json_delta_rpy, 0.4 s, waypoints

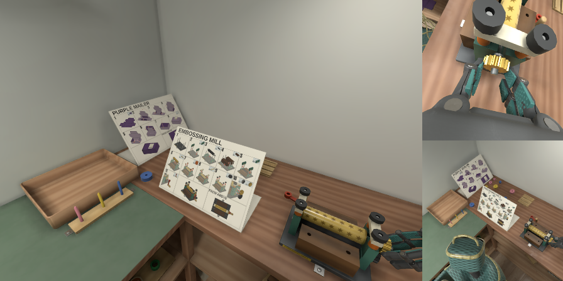R 661 -214 91, 7 57 -82, 100 -2 7, 43. Base. Camera 127 49 605, 74 48 -47, 55 -84 0

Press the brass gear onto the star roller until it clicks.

{"arm": {"position": {"x": 0.2, "y": 9.2, "z": 0.5}, "rotation": {"roll": 0.5, "pitch": -0.5, "yaw": 0.6}, "grip": 0.30}, "base": {"forward": 0.0, "left": 0.0, "turn_left": 0.1}}
